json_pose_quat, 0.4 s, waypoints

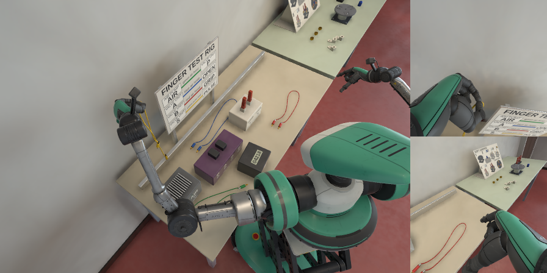R 553 -372 246, 17 60 -78, 90 -42 -13, 72, tips 15 -12 123, 16 105 124, 6 44 74, -10 40 67, -22 39 60. L 437 575 532, 66 -45 -60, -56 -83 -1, 0, tips 18 -38 107, 19 -51 108, 7 -45 63, -10 -43 55, -22 -42 51. Base. Camera -164 454 1185, 53 -9 -85, -24 -97 -5
{"right": {"position": [0.553, -0.372, 0.246], "rotation": [0.226, -0.806, -0.489, -0.245], "gripper": 0.072, "thumb": [0.015, -0.012, 0.123], "index": [0.016, 0.105, 0.124], "middle": [0.006, 0.044, 0.074], "ring": [-0.010, 0.040, 0.067], "little": [-0.022, 0.039, 0.060]}, "left": {"position": [0.437, 0.575, 0.532], "rotation": [0.127, 0.854, -0.267, 0.429], "gripper": 0.000, "thumb": [0.018, -0.038, 0.107], "index": [0.019, -0.051, 0.108], "middle": [0.007, -0.045, 0.063], "ring": [-0.010, -0.043, 0.055], "little": [-0.022, -0.042, 0.051]}, "base": [0.000, 0.000, 0.000]}

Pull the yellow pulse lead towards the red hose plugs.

{"right": {"gripper": 0.071, "index": [0.016, 0.106, 0.124], "ring": [-0.010, 0.040, 0.066], "little": [-0.021, 0.039, 0.059]}, "left": {"position": [0.437, 0.576, 0.532], "thumb": [0.018, -0.044, 0.104], "index": [0.020, -0.046, 0.105], "middle": [0.007, -0.044, 0.063], "ring": [-0.010, -0.042, 0.056], "little": [-0.021, -0.042, 0.051]}}
